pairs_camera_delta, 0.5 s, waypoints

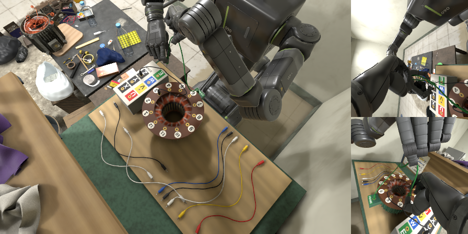R -29 -218 677, 28 66 70, -14 75 -64, 13, tips 18 27 106, 18 67 108, 6 44 74, -10 40 66, -22 40 59. L -9 -265 590, -46 19 87, -14 95 -28, 0, tips 18 -40 106, 19 -51 107, 7 -45 63, -10 -43 56, -22 -42 51. Base. Camera 832, -2 -37 -93

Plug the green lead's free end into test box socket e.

R: position x=+0 y=-1 z=+0 grip=-8 thumb thumb_x=+0 thumb_y=+5 thumb_z=+0 index index_x=+0 index_y=-5 index_z=+0 middle middle_x=-1 middle_y=+0 middle_z=+0 ring ring_x=+0 ring_y=+0 ring_z=+0 little little_x=+0 little_y=+0 little_z=+0 | L: position x=+0 y=+0 z=+0 rotation rx=+0.1 ry=-0.1 rz=+0.0 thumb thumb_x=+1 thumb_y=-17 thumb_z=-12 index index_x=+4 index_y=+16 index_z=-12 middle middle_x=+0 middle_y=+0 middle_z=+0 ring ring_x=+0 ring_y=+0 ring_z=+0 little little_x=+1 little_y=+1 little_z=+0 | base forward=+0 left=+0 turn_left=+0.0
